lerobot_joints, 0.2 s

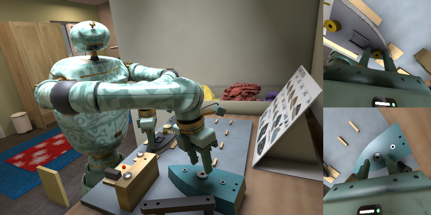R joints 110 28 -105 54 -100 92 -64, 681 -240 905, 8 15 -99, 87 -50 0, 44. L joints 96 -5 -89 84 119 -111 -31, 439 -105 859, 0 0 -100, 40 -92 0, 37. Torso joints 225. Base. Camera 824 -659 1226, -48 82 -31, 88 46 -13
{"right_j1.pos": 110.2, "right_j2.pos": 28.0, "right_j3.pos": -104.5, "right_j4.pos": 53.6, "right_j5.pos": -99.7, "right_j6.pos": 91.7, "right_j7.pos": -63.8, "right_grip.pos": 40, "left_j1.pos": 96.2, "left_j2.pos": -5.5, "left_j3.pos": -89.0, "left_j4.pos": 84.1, "left_j5.pos": 119.0, "left_j6.pos": -110.8, "left_j7.pos": -31.3, "left_grip.pos": 33, "t1.pos": 225.4, "forward.pos": 0.0, "left.pos": 0.0, "turn_left.pos": 0.0}

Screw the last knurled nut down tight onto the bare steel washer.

{"right_j1.pos": 110.2, "right_j2.pos": 28.0, "right_j3.pos": -104.5, "right_j4.pos": 53.6, "right_j5.pos": -99.7, "right_j6.pos": 91.7, "right_j7.pos": -63.8, "right_grip.pos": 40, "left_j1.pos": 97.7, "left_j2.pos": -5.5, "left_j3.pos": -90.5, "left_j4.pos": 84.2, "left_j5.pos": 119.6, "left_j6.pos": -108.8, "left_j7.pos": -22.0, "left_grip.pos": 33, "t1.pos": 225.4, "forward.pos": 0.1, "left.pos": -0.1, "turn_left.pos": 0.0}
